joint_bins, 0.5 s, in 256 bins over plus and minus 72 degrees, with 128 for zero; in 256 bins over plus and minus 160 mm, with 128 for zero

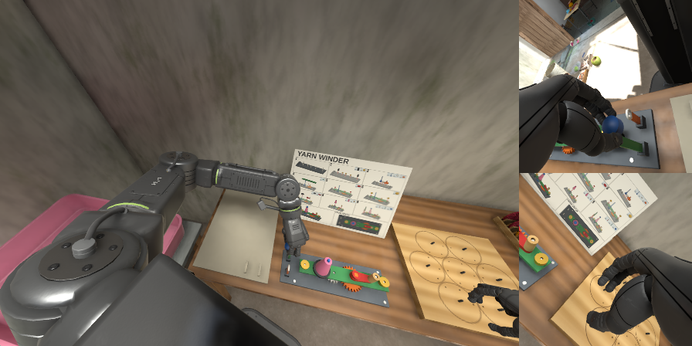R joints 25 100 -51 122 81 -26 5, 403 -371 213, 1 0 -100, 91 43 1, 33, tips 12 16 104, 20 62 105, 5 62 105, -9 34 55, -18 33 50. L joints 63 39 -87 107 101 -70 -73, 355 63 147, 0 0 -100, 69 73 0, 17, tips 13 -22 105, 20 -53 106, 5 -52 105, -8 -35 47, -18 -35 43. Torso joints 806. Base. Camera 123 38 698, 61 34 -72, 49 -87 0

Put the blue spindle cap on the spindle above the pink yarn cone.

128 128 128 128 128 128 128 106 128 128 128 128 128 128 128 128 128 128 128 128 128 128 128 134 99 126 107 129 129 137 8 128 128 128 128 128 128 128 128 128 128 128 128 128 128 128 128 128 128 128
